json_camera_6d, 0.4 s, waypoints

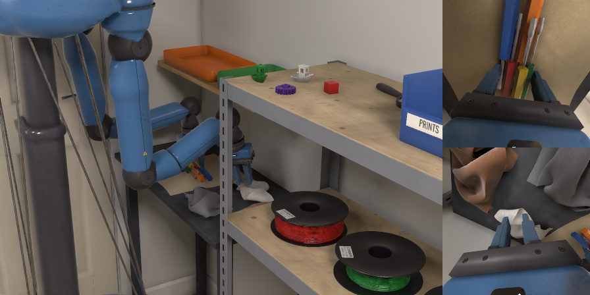R 73 102 1993, 24 85 48, -93 6 36, 27. L -107 67 2272, 0 93 36, -92 14 -36, 65. Base. Camera 899, 0 -93 -36
{"right": {"position": [0.073, 0.102, 1.993], "rotation": [-0.272, 0.530, -0.803, -0.932, 0.061, 0.356], "gripper": 0.027}, "left": {"position": [-0.107, 0.067, 2.272], "rotation": [0.383, 0.335, -0.861, -0.924, 0.138, -0.358], "gripper": 0.065}, "base": [0.000, 0.000, 0.000]}

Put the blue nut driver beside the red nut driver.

{"right": {"position": [0.073, 0.102, 1.993], "rotation": [-0.272, 0.530, -0.803, -0.932, 0.061, 0.356], "gripper": 0.027}, "left": {"position": [-0.107, 0.066, 2.272], "rotation": [0.387, 0.335, -0.859, -0.922, 0.139, -0.361], "gripper": 0.062}, "base": [0.000, 0.000, 0.000]}
